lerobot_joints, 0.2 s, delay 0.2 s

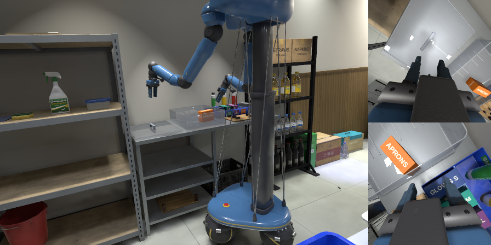R joints 26 1 108 28 -98 -67, 473 -290 962, 34 36 -87, 74 -68 0, 69. L joints 8 34 85 0 -110 0, 642 299 1076, 17 2 -99, 14 -99 0, 42. Torso joints 788. Base. Camera -793 1299 1234, 72 -66 -22, -68 -72 -7
{"right_j1.pos": 26.0, "right_j2.pos": 0.5, "right_j3.pos": 108.2, "right_j4.pos": 28.4, "right_j5.pos": -98.2, "right_j6.pos": -66.6, "right_grip.pos": 73, "left_j1.pos": 8.5, "left_j2.pos": 34.3, "left_j3.pos": 85.0, "left_j4.pos": 0.1, "left_j5.pos": -109.6, "left_j6.pos": -0.1, "left_grip.pos": 44, "t1.pos": 788.2, "forward.pos": 0.0, "left.pos": 0.0, "turn_left.pos": 0.0}

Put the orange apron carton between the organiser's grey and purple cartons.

{"right_j1.pos": 11.7, "right_j2.pos": 3.7, "right_j3.pos": 101.5, "right_j4.pos": 30.3, "right_j5.pos": -99.7, "right_j6.pos": -76.6, "right_grip.pos": 73, "left_j1.pos": 8.5, "left_j2.pos": 34.3, "left_j3.pos": 85.0, "left_j4.pos": 0.1, "left_j5.pos": -109.6, "left_j6.pos": -0.1, "left_grip.pos": 44, "t1.pos": 788.2, "forward.pos": 0.0, "left.pos": -0.1, "turn_left.pos": 0.0}
